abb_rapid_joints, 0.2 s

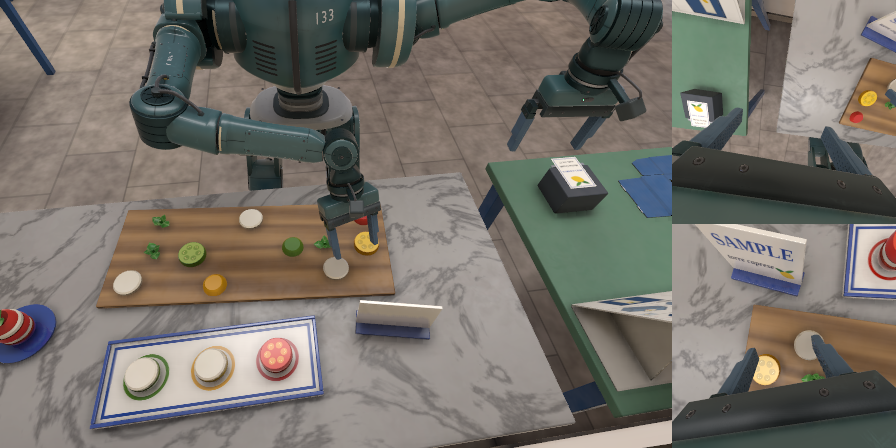R joints 90 2 -99 88 -112 72 70, 480 109 953, 38 16 -91, 37 -93 -1, 74. L joints -18 114 29 94 114 -97 15, 399 448 1148, 0 0 -100, 0 -100 0, 110. Torso joints 413. Base. Camera 870 27 1585, -57 6 -82, 6 100 3
T_ROB_R: MoveAbsJ [90.4,1.6,-98.6,87.9,-112.5,71.6,70.2], vmax, fine, tool0;
T_ROB_R: g_MoveTo 74.2;
T_ROB_L: MoveAbsJ [-17.9,114.2,28.8,93.9,113.7,-97.0,15.2], vmax, fine, tool0;
T_ROB_L: g_MoveTo 110.0;
Set_torso [413.1];
Set_base [0.0,0.0,0.0];

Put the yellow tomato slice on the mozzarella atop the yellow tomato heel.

T_ROB_R: MoveAbsJ [86.8,-2.5,-101.1,88.6,-117.1,71.0,75.1], vmax, fine, tool0;
T_ROB_L: MoveAbsJ [-17.9,113.8,28.7,94.4,113.4,-96.7,15.4], vmax, fine, tool0;
Set_torso [416.9];
Set_base [0.0,-0.2,0.0];
